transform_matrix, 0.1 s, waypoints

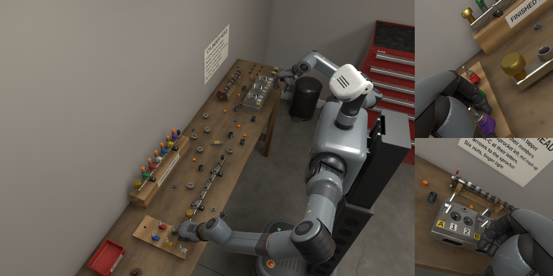R 342 -522 160, 1 1 -100, 92 -40 0, 36, tips 17 21 123, 26 73 125, 6 73 124, -13 40 66. L 498 432 40, 11 -2 -99, -99 4 -11, 30, tips 17 -22 124, 25 -68 125, 6 -68 125, -13 -40 66. Base. Camera 211 963 1194, 26 -66 -71, -93 -36 0
right matrix: 0.399 0.917 0.006 0.342 0.917 -0.399 0.014 -0.522 0.015 0.000 -1.000 0.160; gripper: 0.036; thumb: 0.017 0.021 0.123; index: 0.026 0.073 0.125; middle: 0.006 0.073 0.124; ring: -0.013 0.040 0.066
left matrix: -0.043 -0.993 0.109 0.498 -0.999 0.041 -0.017 0.432 0.012 -0.110 -0.994 0.040; gripper: 0.030; thumb: 0.017 -0.022 0.124; index: 0.025 -0.068 0.125; middle: 0.006 -0.068 0.125; ring: -0.013 -0.040 0.066
base: 0.000 0.000 0.000

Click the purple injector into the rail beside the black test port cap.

right matrix: 0.399 0.917 0.005 0.343 0.917 -0.399 0.014 -0.522 0.015 -0.001 -1.000 0.160; thumb: 0.017 0.020 0.123; index: 0.026 0.072 0.125; middle: 0.006 0.074 0.124; ring: -0.013 0.040 0.067
left matrix: -0.050 -0.993 0.108 0.498 -0.999 0.048 -0.018 0.432 0.013 -0.109 -0.994 0.040; gripper: 0.026; thumb: 0.016 -0.021 0.124; index: 0.025 -0.063 0.125; middle: 0.006 -0.064 0.125; ring: -0.013 -0.040 0.067
